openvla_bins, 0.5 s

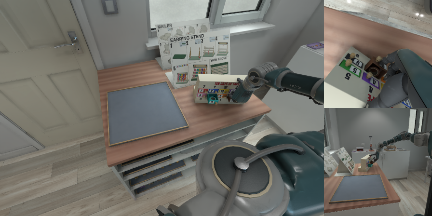R 383 -86 732, 4 -33 94, -2 94 33, 68, tips 14 -10 124, 15 102 125, 7 44 75, -10 40 66, -21 39 60. Base. Head -50 48. Camera 1421, 0 -67 -74

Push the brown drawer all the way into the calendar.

128 120 116 105 127 128 99 128 128 128 128 128 128 128 128 128 128 128 128 128 128 128 128 128 128 128 128
